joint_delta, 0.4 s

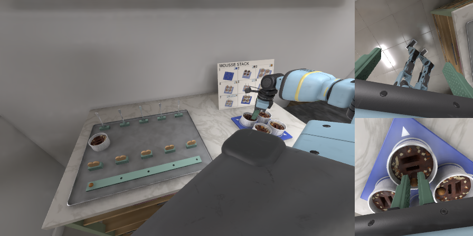R joints 85 100 -83 78 98 -72 -44, 284 -728 72, 0 -1 -100, 36 -93 1, 15. L joints 144 74 -86 129 121 -111 90, 303 332 335, -1 0 -100, 49 -87 -1, 110. Torso joints 455. Base. Head -39 42. Camera 148 -53 538, 57 -47 -67, -64 -77 0

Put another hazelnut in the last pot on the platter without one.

R491493488494505521498496 B500500500
